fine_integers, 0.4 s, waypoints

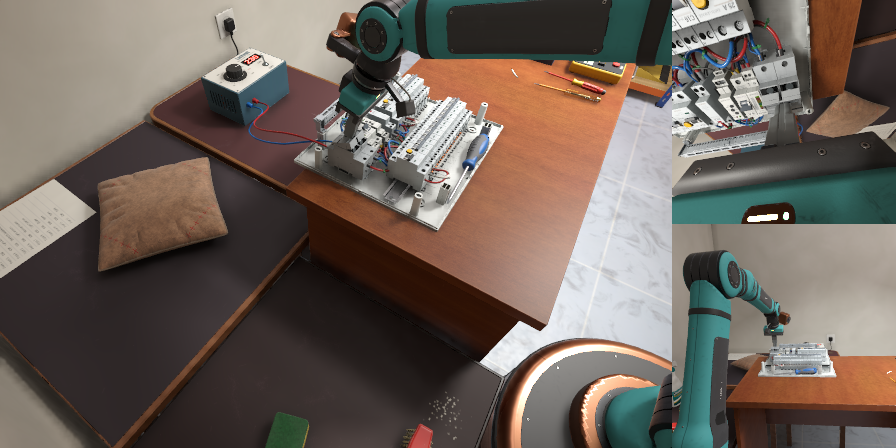R 657 493 861, 19 19 -96, -71 70 0, 0. Camera 69 640 1336, 60 -12 -79, -19 -98 1
65650,49295,86113,-11133,26645,1562,0

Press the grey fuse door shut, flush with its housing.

64784,48472,84289,-10871,25986,1926,0
